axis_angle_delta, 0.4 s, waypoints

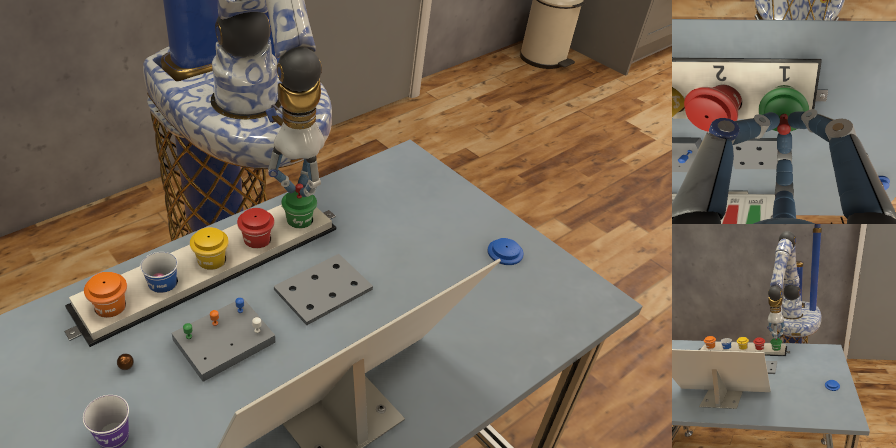R 379 -73 109, 0 0 -100, 48 88 0, 14, tips 0 -15 145, 13 7 145, -13 8 144. Base. Camera 1257 -663 949, -59 46 -66, 59 81 4

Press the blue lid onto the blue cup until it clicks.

position: 0.0 0.0 0.6; gripper: 3.0; thumb: 0.0 -1.1 0.2; index: 0.9 0.6 0.1; middle: -0.9 0.4 0.2
